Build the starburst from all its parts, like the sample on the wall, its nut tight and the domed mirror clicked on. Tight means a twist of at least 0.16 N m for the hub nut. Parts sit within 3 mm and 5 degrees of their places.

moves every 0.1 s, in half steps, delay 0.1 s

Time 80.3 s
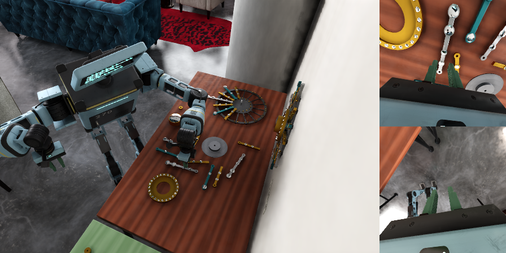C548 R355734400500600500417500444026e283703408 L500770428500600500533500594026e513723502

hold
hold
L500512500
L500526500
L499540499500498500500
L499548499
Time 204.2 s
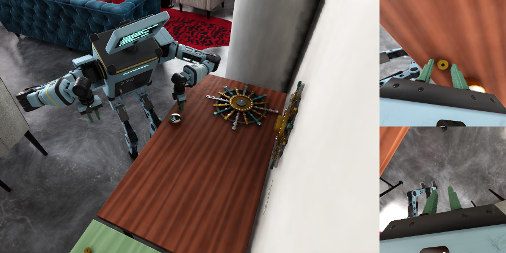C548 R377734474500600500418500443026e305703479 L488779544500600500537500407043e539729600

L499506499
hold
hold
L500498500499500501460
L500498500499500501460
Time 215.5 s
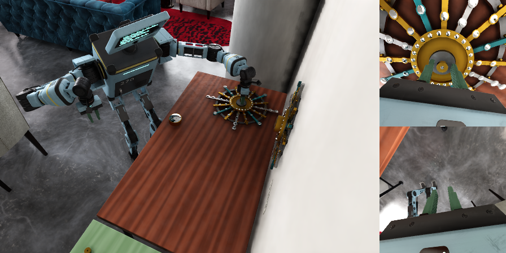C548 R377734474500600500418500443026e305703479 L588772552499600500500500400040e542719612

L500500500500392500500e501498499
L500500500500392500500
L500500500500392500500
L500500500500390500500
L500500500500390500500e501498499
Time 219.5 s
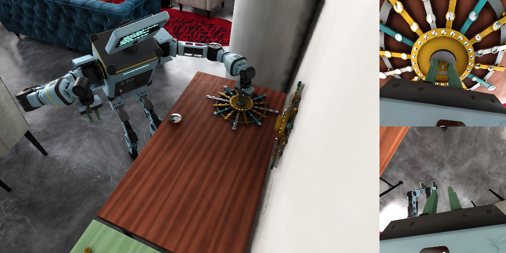C548 R377734474500600500418500443026e305703479 L588772552499600501437499577024e543718612

L503498497499610499500
L503498497499610499500
L503498497499610499500
L503498497497606500500
L503498497497578500500e503492497
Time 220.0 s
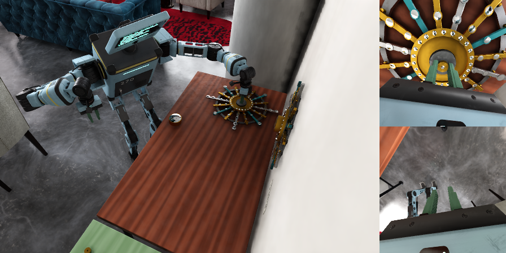C548 R377734474500600500418500443026e305703480 L588772552499600501534499594024e543717612

L503498497499546499500
L503498497499522499500
hold
L503498497499502499500
hold
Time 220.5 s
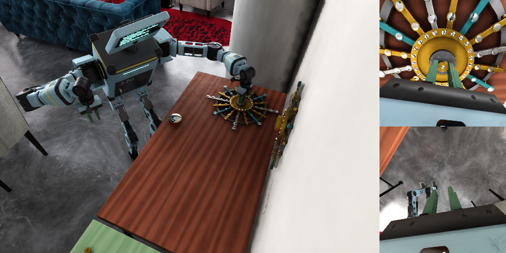C548 R377734474500600500418500443026e305703479 L588772552499600501569500573024e543717612

L503498497499500499516
hold
hold
hold
L500500500500496500500
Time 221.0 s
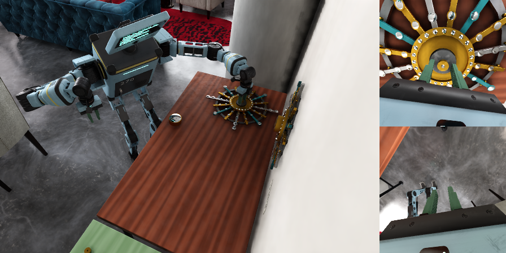C548 R377734474500600500418500443026e305703479 L588772552499600501569500573040e543717612

L500500500500472500500
L500500500500444500500
L500500500500418500500
L500500500500400500500
L500502500500392500500e500498500
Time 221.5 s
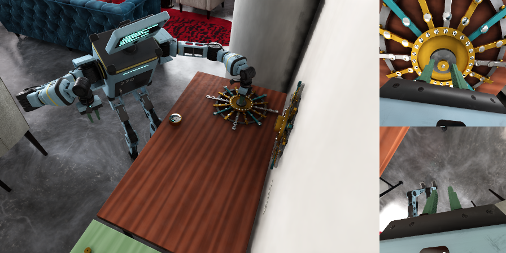C548 R377734474500600500418500443026e305703479 L588772552500600501536500593040e543717612

L500500500500390500500
L500498500500392500500
L500502500500392500500
L500500500500392500500e501498499
L499500499499390501500
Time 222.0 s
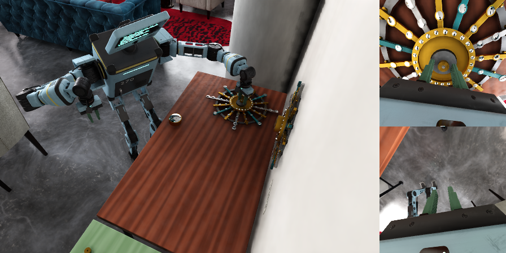C548 R377734474500600500418500443026e305703480 L588772552500600501439499579040e543718612

L500498500500390500500
L501500501501392501500
L500500500500390500500e500498500
L499502499500392500500
L500500500500392500500
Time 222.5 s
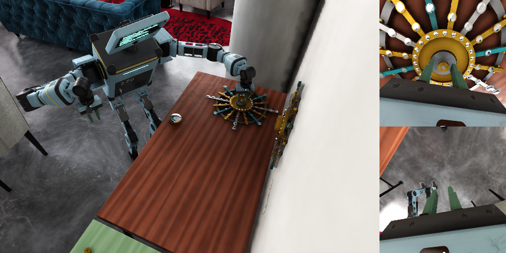C548 R377734474500600500418500443026e305703480 L588772552499600501401500487040e543718612

L500500500500392500500
L500500500500392500500e501496499
L500500500499390501500
L500498500499390501500
L500500500500392500500
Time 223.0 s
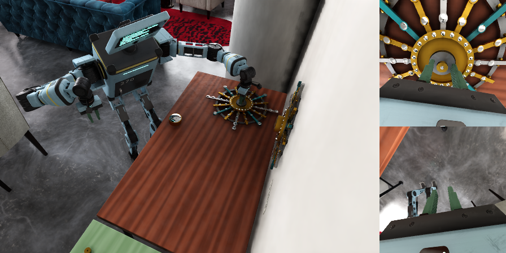C548 R377734474500600500418500443026e305703480 L588772551499600500460500408040e543718612

L500502500500392500500
L500502500500390500500e500500500
L500500500500392500500
L500498500500392500500
L500500500500390500500
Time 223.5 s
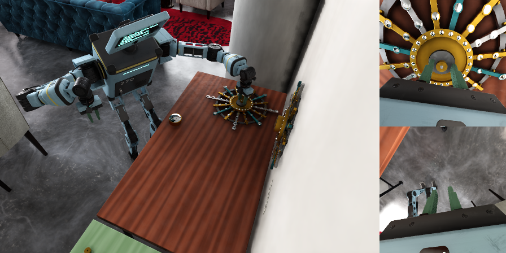C548 R377734474500600500418500443026e305703480 L588772552500600500558501419040e542719612

L500500500500390500500e501498499
L500500500499392501500
L500500500499398501500
L500500500500424500500
L499500499500454500500
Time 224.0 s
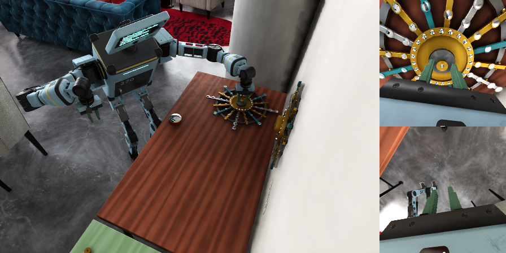C548 R377734474500600500418500443026e305703479 L588772552499600500600501507040e542720612

L500500500500478500500
hold
L500500500
L500500500500502500460
hold
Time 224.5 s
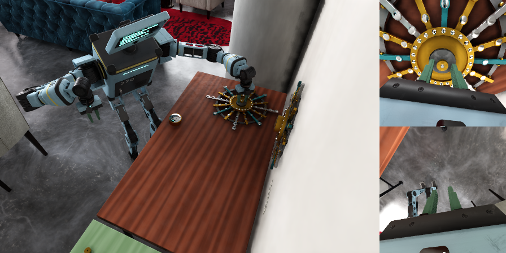C548 R377734474500600500418500443026e305703479 L588772552499600500596501529040e542720612

hold
hold
L501500501500504500500
L501500501501528499500
L501500501501556499500e501494499
